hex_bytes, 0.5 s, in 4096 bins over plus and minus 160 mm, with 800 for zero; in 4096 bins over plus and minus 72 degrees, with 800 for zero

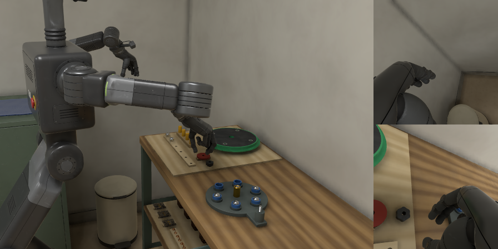R 69 576 1296, 2 100 0, 98 -2 -18, 28, tips 15 25 125, 23 68 126, 6 68 126, -10 40 66, -21 39 60. L -263 444 1844, 0 100 0, -49 0 -87, 96, tips 15 12 123, 21 -106 124, 4 -106 125, -13 -107 122, -28 -104 102. Base. Camera 668, 1 35 94, 100 -3 0

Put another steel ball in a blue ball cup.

CF54D184C7F28036ADB588008008008008008008008008008008008008008008007FE7FB803800800800000800800800800800800800800800800800800800800800800800800
